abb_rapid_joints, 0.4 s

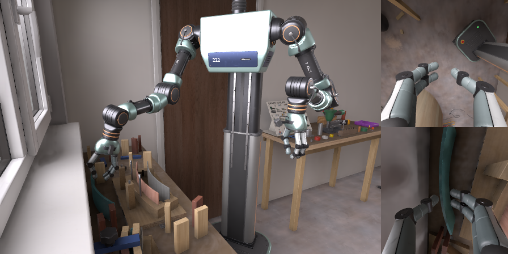R joints 30 5 56 -8 -73 -153, 623 -331 926, 22 -21 -95, -85 43 -30, 22, tips 0 -20 145, 12 19 147, -12 20 147. L joints -19 27 131 27 -108 60, 304 298 1018, 0 0 -100, -75 -66 1, 23, tips 0 21 145, 12 -19 146, -12 -19 146. Torso joints 911. Base. Camera 1187 357 1320, -85 -46 -25, -47 88 -1
T_ROB_R: MoveAbsJ [30.2,4.8,56.1,-7.9,-72.9,-153.0], vmax, fine, tool0;
T_ROB_R: g_MoveTo 22.3;
T_ROB_R: Set_thumb [0.0,-20.0,145.1];
T_ROB_R: Set_index [11.5,19.2,146.6];
T_ROB_R: Set_middle [-11.5,19.7,147.0];
T_ROB_L: MoveAbsJ [-18.9,27.0,131.0,27.1,-107.9,59.8], vmax, fine, tool0;
T_ROB_L: g_MoveTo 23.3;
T_ROB_L: Set_thumb [0.0,21.0,145.2];
T_ROB_L: Set_index [11.5,-19.5,146.4];
T_ROB_L: Set_middle [-11.5,-19.5,146.4];
Set_torso [911.4];
Set_base [0.0,0.0,0.0];

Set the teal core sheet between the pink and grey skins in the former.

T_ROB_R: MoveAbsJ [32.2,6.1,50.1,-6.7,-68.6,-154.2], vmax, fine, tool0;
T_ROB_R: g_MoveTo 22.5;
T_ROB_R: Set_thumb [0.0,-19.9,145.1];
T_ROB_R: Set_index [11.5,18.9,146.6];
T_ROB_R: Set_middle [-11.5,19.8,146.9];
T_ROB_L: MoveAbsJ [-18.8,26.8,130.9,27.0,-108.0,59.6], vmax, fine, tool0;
T_ROB_L: g_MoveTo 24.2;
T_ROB_L: Set_thumb [0.0,21.8,145.2];
T_ROB_L: Set_index [11.5,-19.4,146.3];
T_ROB_L: Set_middle [-11.5,-19.4,146.3];
Set_base [-0.2,-0.1,0.0];
